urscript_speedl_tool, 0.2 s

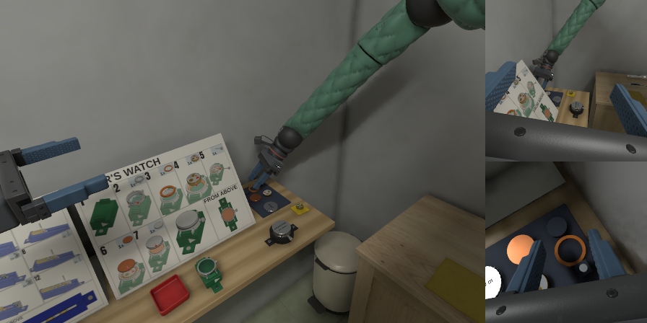R -16 549 782, -67 72 -17, -24 0 97, 50. L -261 176 339, 72 7 69, 66 20 -72, 110. Camera 588, -5 51 86, 99 11 0

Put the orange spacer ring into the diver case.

speedl(in_tool([-0.034, 0.003, 0.049, 0.01, -0.01, 0.00]), a=5) # right
rq_move(139) # right
speedl(in_tool([-0.002, -0.003, 0.000, 0.00, 0.00, 0.00]), a=5) # left
rq_move(0) # left
